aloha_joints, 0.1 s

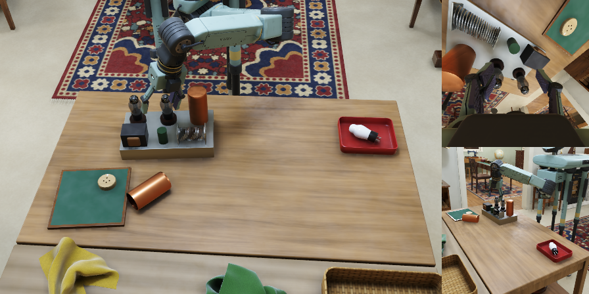R joints -49 108 69 101 54 96 91, 655 -108 167, -11 -28 -95, 47 -86 20, 80. Torso joints 547. Base. Camera 1691 27 1081, -69 2 -73, 6 100 -3
[-0.853, 1.878, 1.200, 1.758, 0.946, 1.668, 1.596, 0.67, 0.547, 0.000, 0.000, 0.000]

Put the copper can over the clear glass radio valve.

[-0.857, 1.860, 1.224, 1.721, 0.933, 1.615, 1.491, 0.67, 0.547, 0.000, 0.000, 0.000]
